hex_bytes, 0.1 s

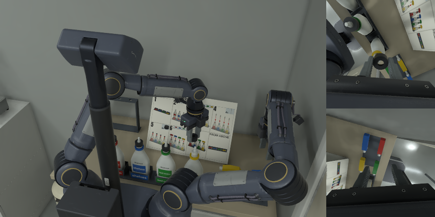R 377 753 807, 0 100 0, 10 0 -100, 52. L 119 778 920, 0 100 0, 77 0 63, 34. Base. Camera 1891, 0 57 82, 100 1 0

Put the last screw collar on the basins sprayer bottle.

80080080080080080086A7B57D78067FD80178FFFF800800800
